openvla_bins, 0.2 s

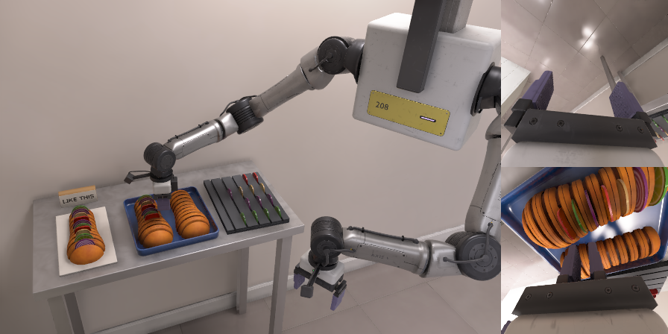R -277 119 1381, -3 86 52, -17 -51 84, 16. L 166 307 1068, -4 85 52, -79 -35 51, 94. Camera 917, 4 -85 -52

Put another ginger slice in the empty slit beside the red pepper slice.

161 117 151 126 169 153 50 128 128 128 128 128 128 255
